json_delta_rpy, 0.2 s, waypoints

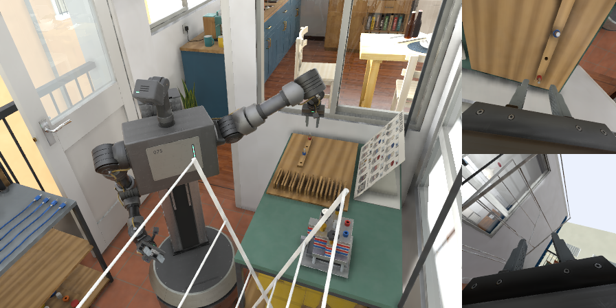R 344 -174 785, 81 19 55, -31 -67 68, 50. L -47 749 941, -15 11 -98, -60 -80 0, 40. Base. Camera 1220 -90 1862, -77 23 -59, 33 94 -6

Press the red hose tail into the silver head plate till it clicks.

{"right": {"position": {"x": 0.4, "y": 0.1, "z": -0.3}, "rotation": {"roll": -0.5, "pitch": 0.2, "yaw": -0.2}}, "left": {"position": {"x": -34.4, "y": 22.7, "z": -30.0}, "rotation": {"roll": 0.1, "pitch": -0.3, "yaw": 0.1}}, "base": {"forward": -0.1, "left": 0.0, "turn_left": 0.0}}
